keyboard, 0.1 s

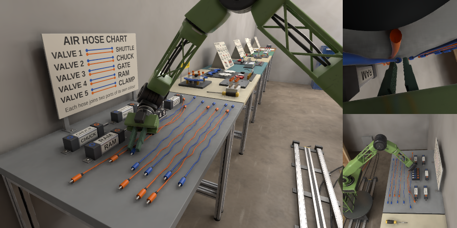R -120 360 570, -17 50 -85, 98 1 -20, 17. Base. Camera 371, 0 37 93, 100 -1 0

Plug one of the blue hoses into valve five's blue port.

> f1
